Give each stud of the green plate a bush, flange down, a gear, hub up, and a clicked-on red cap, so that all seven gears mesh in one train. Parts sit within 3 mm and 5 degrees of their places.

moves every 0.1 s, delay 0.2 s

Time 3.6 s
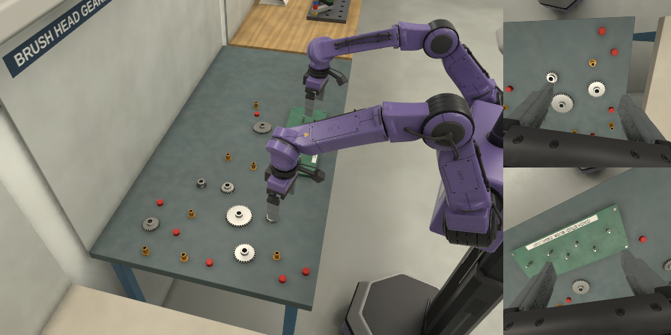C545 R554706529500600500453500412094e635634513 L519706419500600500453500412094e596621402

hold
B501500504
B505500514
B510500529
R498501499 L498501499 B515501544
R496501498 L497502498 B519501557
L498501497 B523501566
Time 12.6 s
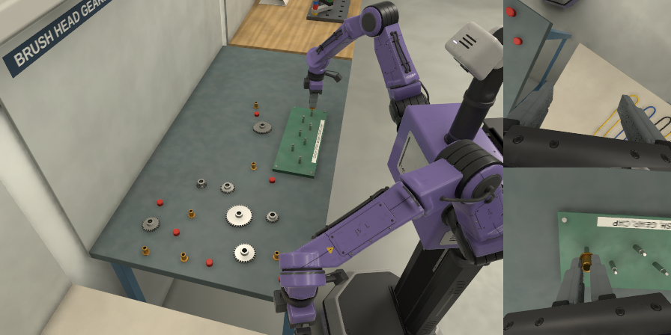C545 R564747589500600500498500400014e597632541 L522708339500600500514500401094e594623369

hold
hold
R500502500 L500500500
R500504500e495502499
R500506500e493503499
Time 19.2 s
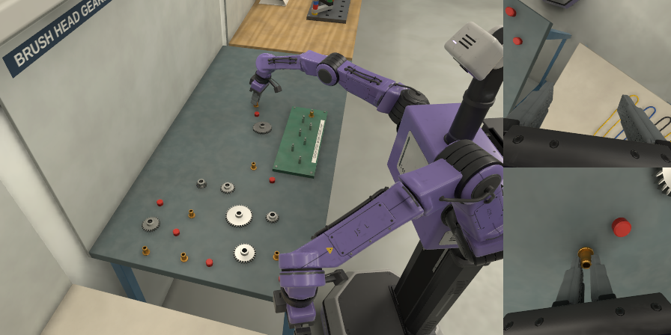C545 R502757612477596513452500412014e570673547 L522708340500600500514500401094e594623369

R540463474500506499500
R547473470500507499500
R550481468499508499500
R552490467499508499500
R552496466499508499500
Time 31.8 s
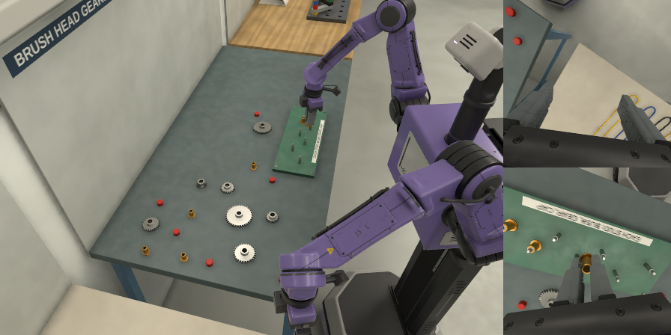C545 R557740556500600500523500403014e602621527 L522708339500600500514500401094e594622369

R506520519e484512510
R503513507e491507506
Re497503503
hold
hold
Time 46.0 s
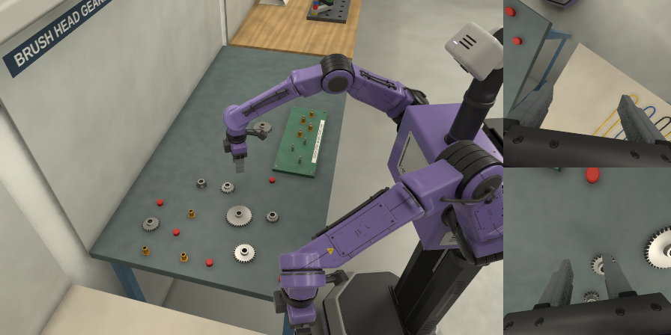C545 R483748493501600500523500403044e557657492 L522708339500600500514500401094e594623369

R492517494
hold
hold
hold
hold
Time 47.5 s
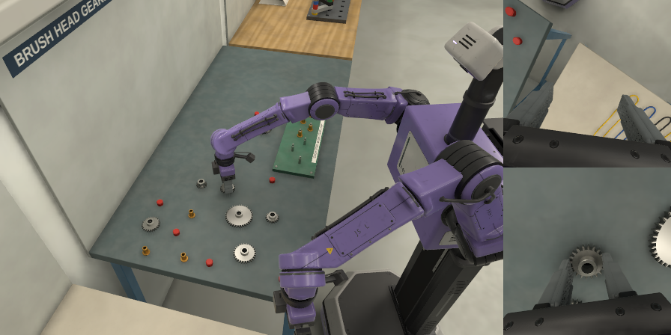C545 R476763487500600500523500403044e552671490 L522708339500600500514500401094e594623369

hold
R500498500
R501489501
R503478503
R509464511500502500500
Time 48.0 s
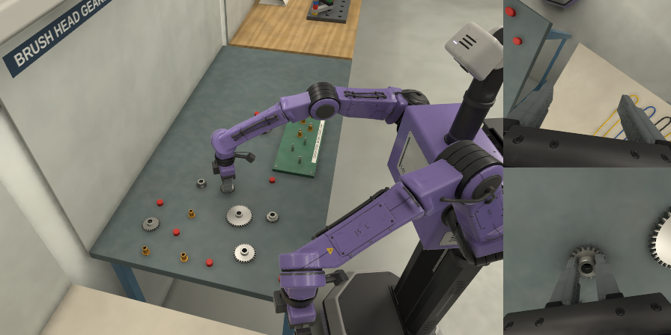C545 R476762487500600500523500403025e552670490 L522708339500600500514500401094e594623369

R518457520500503500500
R527457531500505500500
R534465538500506499500
R538475544500507499500
R540483546500507499500
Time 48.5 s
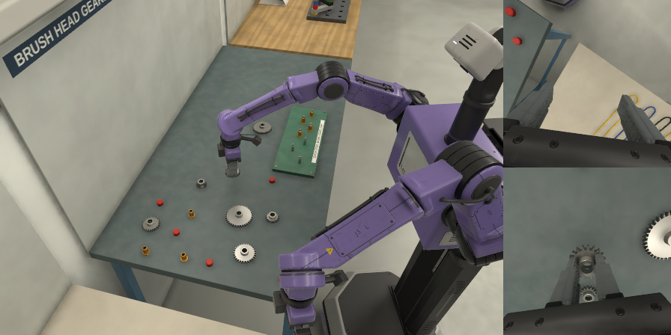C545 R483747495499600500519500402025e557655493 L522708339500600500514500401094e594623369

R541490548500507499500
R543495548500507499500e520474517
R543498549500507499500
R543500549500507499500
R542500549500507499500
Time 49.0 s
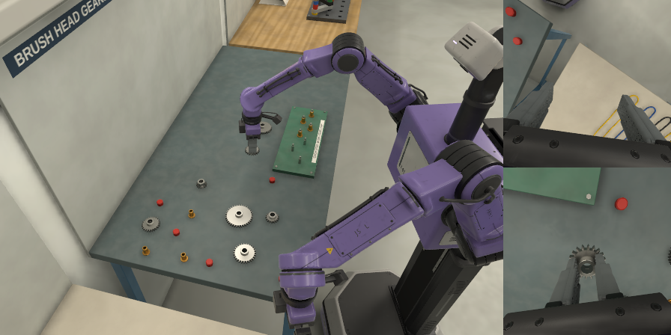C545 R503740519499600500507500400025e569636502 L522708339500600500514500401094e594622369

R542500549501507500500
R542499549501507500500
R543499548500508500500
R542499547500508499500
R542500548500507499500
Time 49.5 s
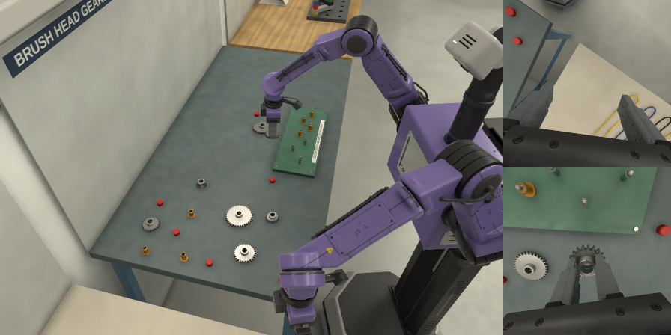C545 R522740541499600500496500400025e579629513 L522708339500600500514500401094e594622369

R542500548501507499500
R542500548500507500500
R542500548500507500500
R542499548500507500500
R542499548501507499500
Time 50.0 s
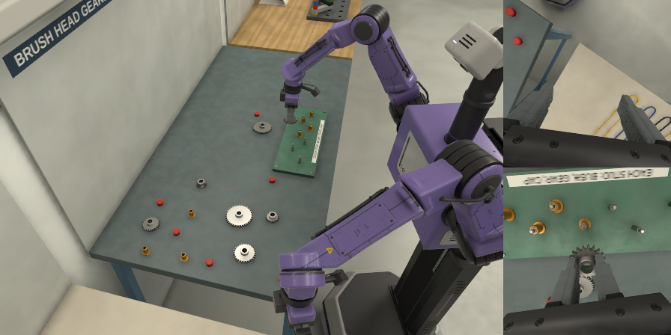C545 R541741563499600499484499401025e588627525 L522708339500600500514500401094e594622369

R541500548501507499500
R539506546501507500500e511507521
R536511542501507500500e503510519
R527517530e496512515
R515519518
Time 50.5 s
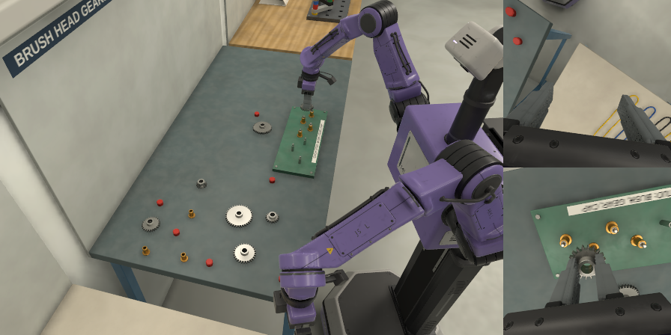C545 R560743584499600500474499404025e594629535 L522708339500600500514500401094e594623369

R506514507500501500500
hold
R500500500
hold
hold
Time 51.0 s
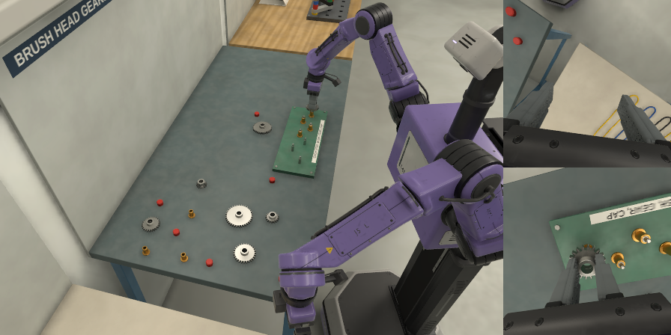C545 R564748589500600500471500404025e593632539 L522708339500600500514500401094e594622369

R500500500
R500502499
R500504499
R500505499
R500506500
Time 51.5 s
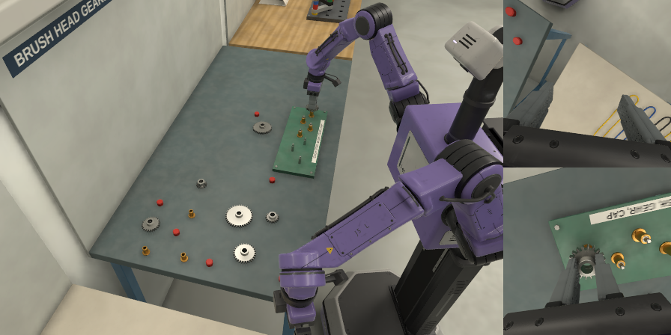C545 R564749589500600500471500404025e593633539 L522708339500600500514500401094e594622369

R500506500
R501506500
R501506499
R500506499
R500506499
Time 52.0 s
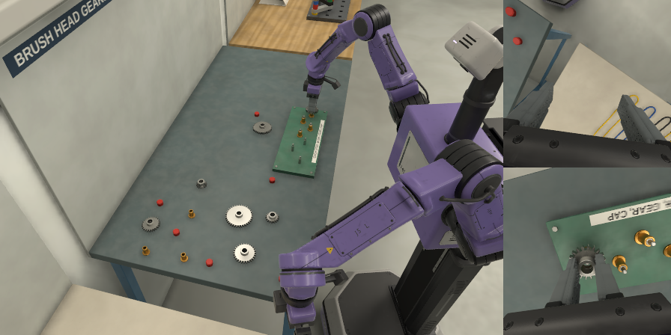C545 R564752589500600500471500404025e592634541 L522708339500600500514500401094e594622369

R500506500
R500506500
R500506500
R500506500
R500506500
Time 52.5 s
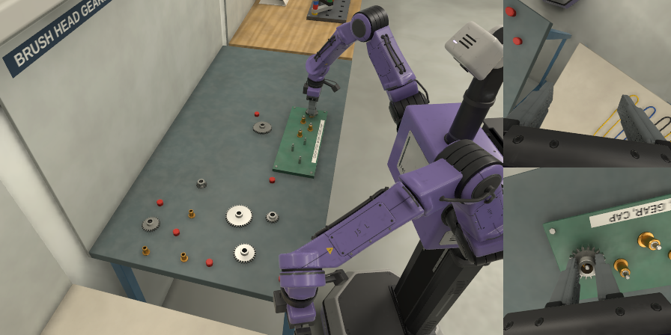C545 R564755589500600500471500404025e591635542 L522708339500600500514500401094e594622369

R500506500
R501505499
hold
hold
R500501500500500500519
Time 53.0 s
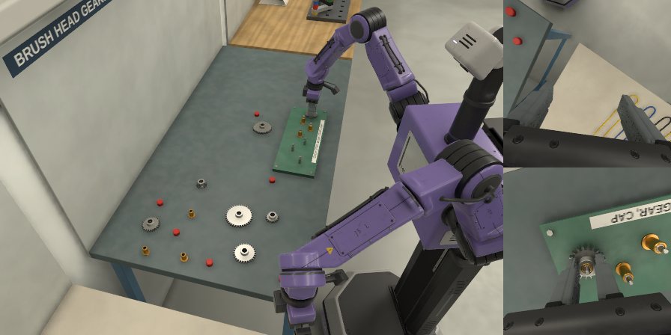C545 R564758589500600500471500404025e591637543 L522708339500600500514500401094e594622369

R500501500
hold
hold
R500498500
R500488500
R499478497
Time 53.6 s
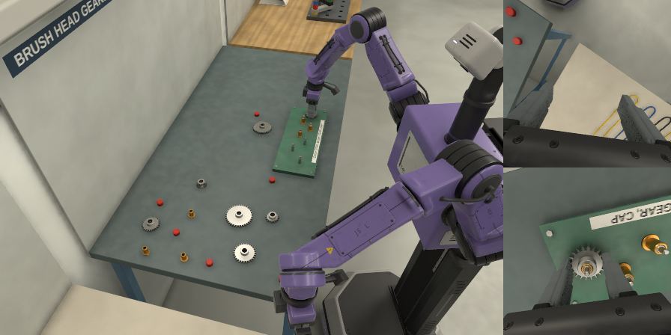C545 R564758589500600500471500404044e591637543 L522708339500600500514500401094e594622369

R494470485500499500500
R487469469500497500500
R481476454500496500500
R477486446500495500500
R476495442500495500500
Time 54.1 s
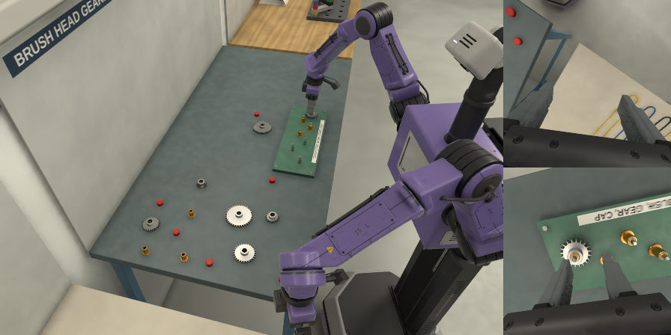C545 R560746580499600500474500403044e592629533 L522708339500600500514500401094e594622369

R475499441500495500500
R476500441500495500500
R475500440499495500500
R475500440499495500500
R474500440499495500500
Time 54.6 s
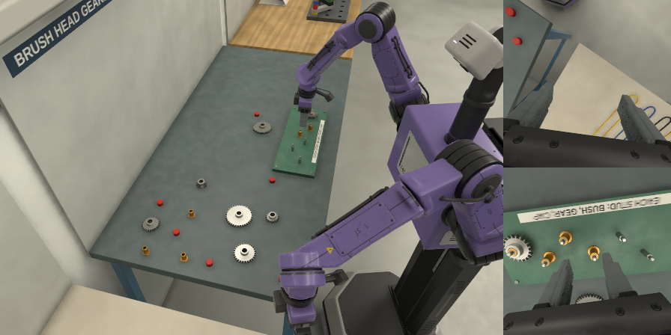C545 R549745553499600501481501402044e588624517 L522708339500600500514500401094e594622369

R475500440499495501500
R475500441499495501500
R475500441499495501500
R474500440499495501500e492504464
R474500440499495501500e493506464
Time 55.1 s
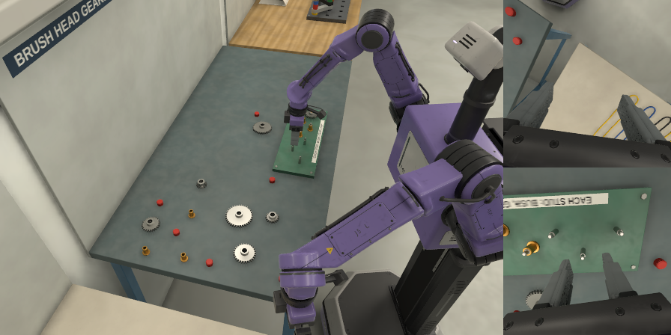C545 R538745526499600501489501401044e584623502 L522708339500600500514500401094e594622369

R474500440500495500500e494507466
R474500440500495500500e494508470
R474500440499495501500e494509471
R474500440499495501500e494510473
R475500440499495501500e493510482
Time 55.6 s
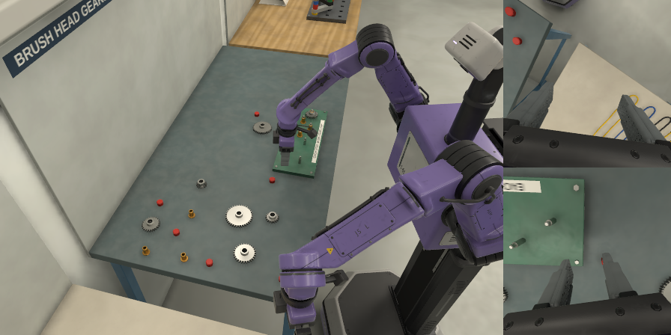C545 R526745499499600501497501400044e581627486 L522708339500600500514500401094e594622369

R475499440499495501500e490511490
R474499440499495501500e488512494
R474499440499495501500e485514495
R475500440499495500500e482517497
R475500441499495501500e481520495
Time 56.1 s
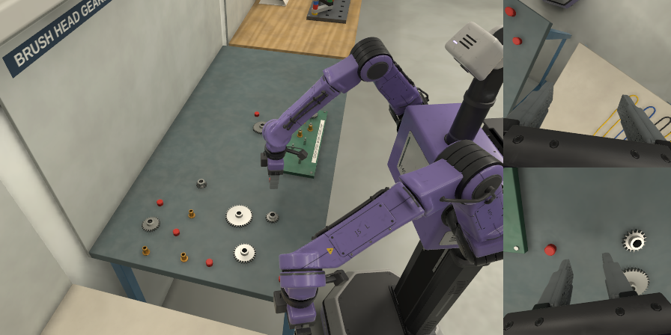C545 R515745471498600501505501400044e577632479 L522708339500600500514500401094e594622369

R475500441499495501500e480524495
R475500441499495501500e478528494
R475500441499495501500e476533495
R474502441500495501500e476540492
R475505442500495501500e477548486
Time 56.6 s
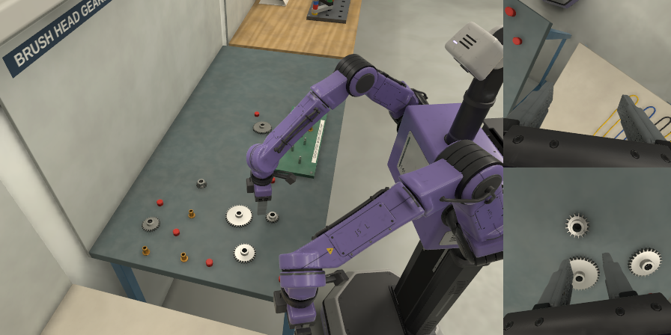C545 R505745446498600500512500401044e569641477 L522708339500600500514500401094e594623369

R476512444500495501500e479558482
R478518450499496501500e483565480
R484524465499497501500e490558484
R491524480e495543488
R497517492
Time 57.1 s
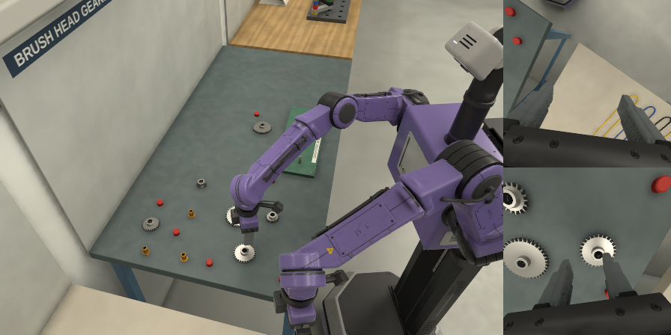C545 R493751420497600500520501402044e558670469 L522708339500600500514500401094e594622369

hold
hold
hold
R499500500
hold
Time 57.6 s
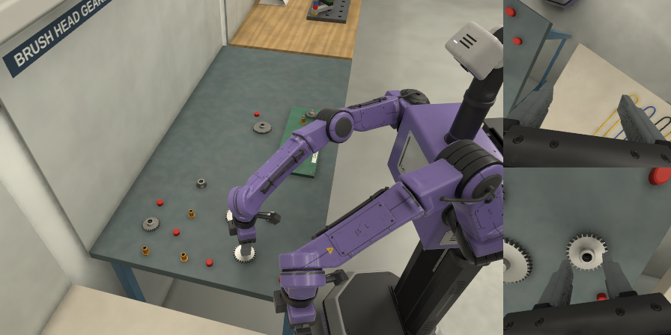C545 R493755418497600500520500402044e558676468 L522708339500600500514500401094e594622369

hold
R500507500
R501515500
R501520500
R500519500
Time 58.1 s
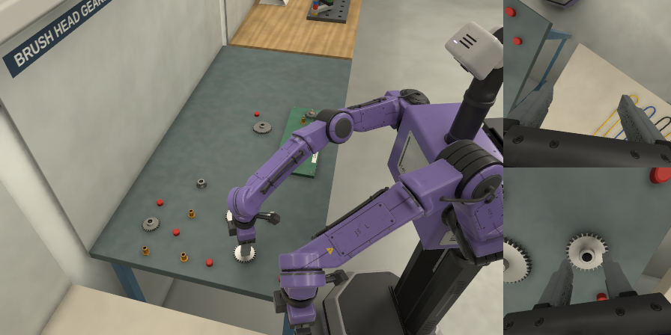C545 R493757418497600500520500402044e558678467 L522708339500600500514500401094e594622369

R500513500
hold
hold
R500499500500499500460
R500499500500499500460
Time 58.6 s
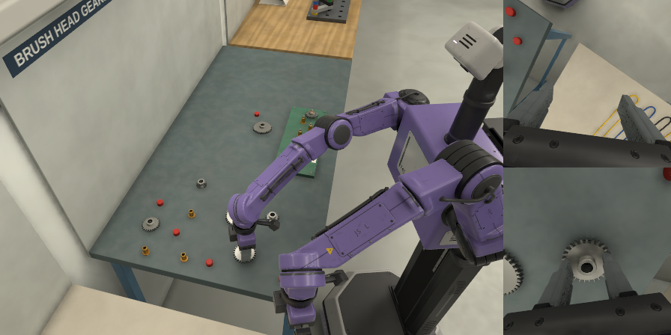C545 R493763418497600500520500402044e558681466 L522708339500600500514500401094e594622369

R500500500500500500461
hold
R500498501
R501489501
R502478504
R505464514
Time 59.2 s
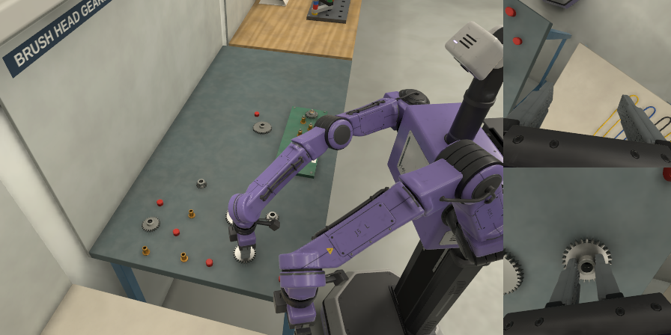C545 R493762418497600500520500402025e558680467 L522708339500600500514500401094e594622369

R510456526
R515456539500499500500
R519463548
R522474555500499499500
R523482558e513458548
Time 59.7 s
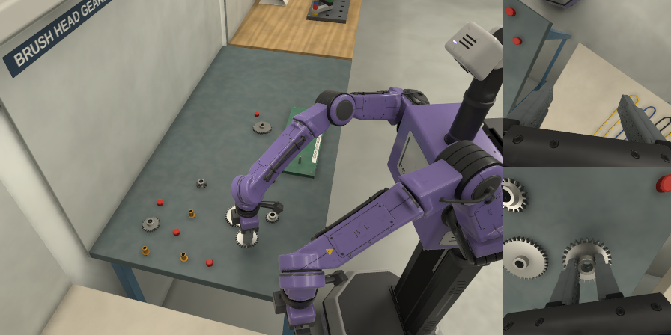C545 R496747428496600499521500402025e559656479 L522708339500600500514500401094e594622369

R524490560
R524495560500499499500
R524498561
R524499561
R524499561
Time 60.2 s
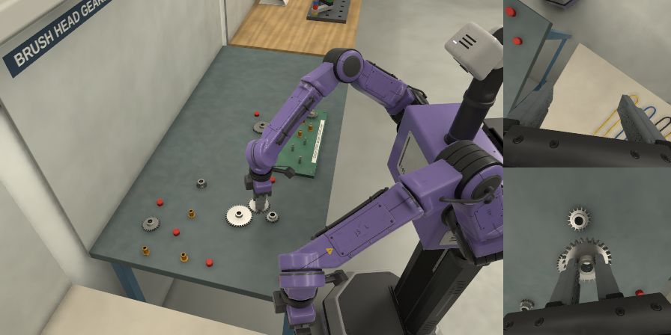C545 R505741452496600499522500402025e565642496 L522708339500600500514500401094e594623369

R524499561501499499500e521487544
R523499561
R523499561
R523499561500499500500
R524499561
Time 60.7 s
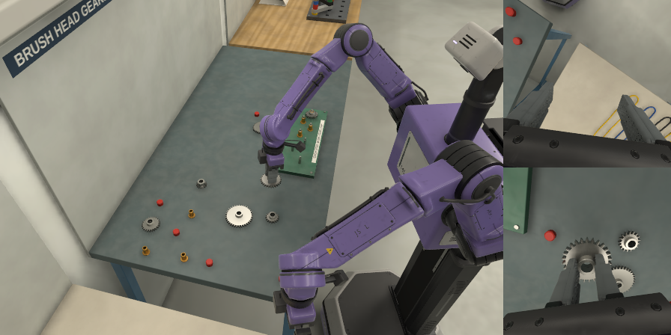C545 R516740479496600499523500403025e574634515 L522708339500600500514500401094e594623369

R524499561e531499541
R524500562501499499500e532502539
R524500562e534504537
R524500561e536505534
R524500560501499500500e537506531
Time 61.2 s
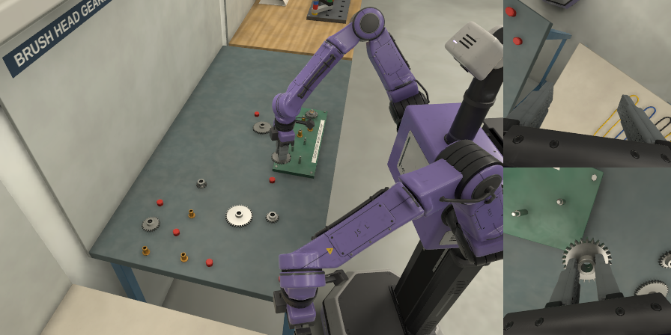C545 R527740510496600499525500403025e591633538 L522708339500600500514500401094e594622369

R524500560e533500518
R524500560500499499500e520485492
R524499561e508476474
R523498562e501478472
R523498561502499500500e501487483
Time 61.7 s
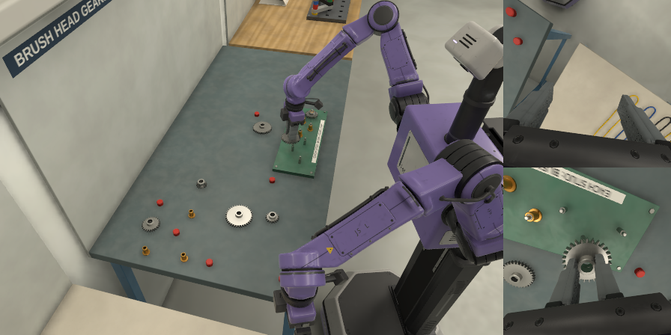C545 R538741537497600498526499404025e603630542 L522708340500600500514500401094e594622369

R523498561e501495493
R523500561e501501501
R522505559e496506505
R521511553e491509508
R516517538501499500500e485510507
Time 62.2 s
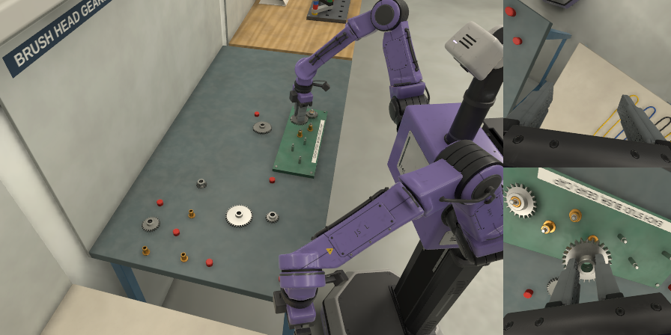C545 R548741565496600499527500404025e604628539 L522708339500600500514500401094e594623369

R509519522e484510505
R504514508e488507502
R501506502
hold
hold
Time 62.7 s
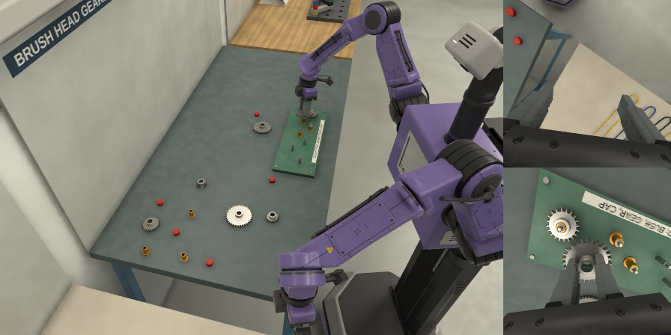C545 R553748578497600499528500404025e599631541 L522708340500600500514500401094e594622369

hold
hold
R500501499
R500504498e494502498
R500505498e492503498
R500506499e492503499
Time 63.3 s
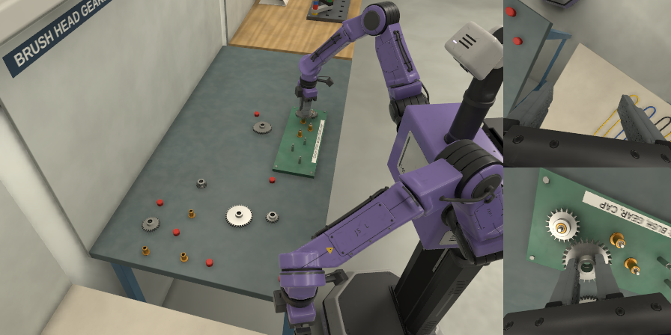C545 R553748578496600499528500404025e598631541 L522708339500600500514500401094e594623369

R500505500e494503501
R501506500e495503501
R501505500
R500505500
R500505499
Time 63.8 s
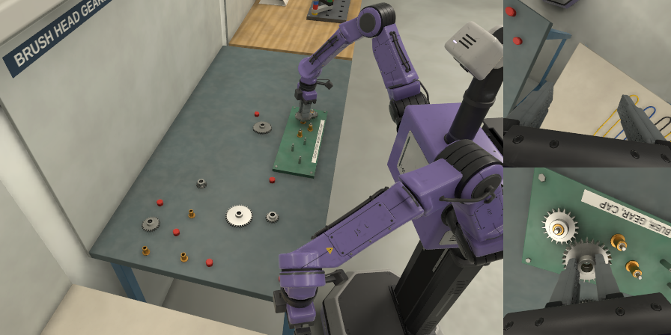C545 R553752578497600499528500404025e595633541 L522708339500600500514500401094e594622369

R500506499
R501506499
R501506500
R500505500
R500505500
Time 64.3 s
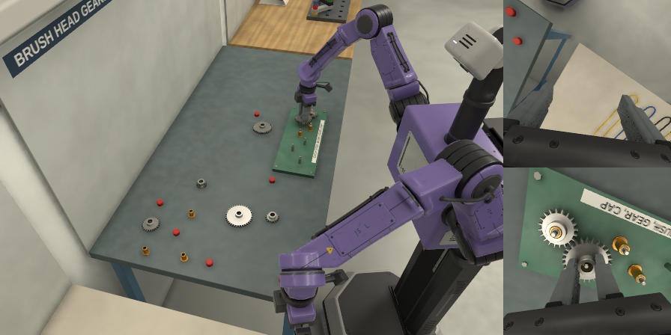C545 R553755578496600500528501404025e594634542 L522708339500600500514500401094e594622369

R500505499
R501504499
hold
hold
R500500500500500500519
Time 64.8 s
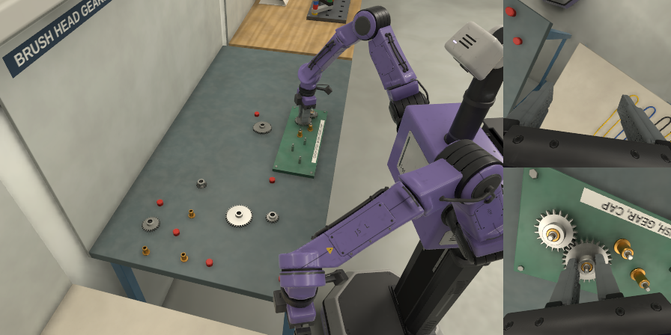C545 R553757578496600499528500404025e593636543 L522708339500600500514500401094e594622369

hold
hold
hold
R500497500
R500487500
R499476495
